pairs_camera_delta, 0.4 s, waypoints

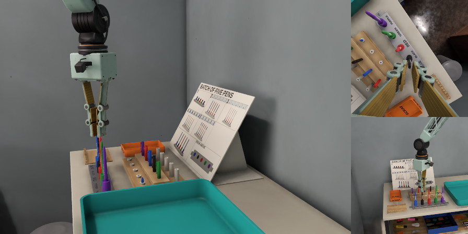R -248 39 1085, 1 98 21, -89 -8 44, 15. Camera 1223, -1 -98 -21

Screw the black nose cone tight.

position x=+0 y=+0 z=+0 rotation rx=-0.5 ry=-36.0 rz=-7.8
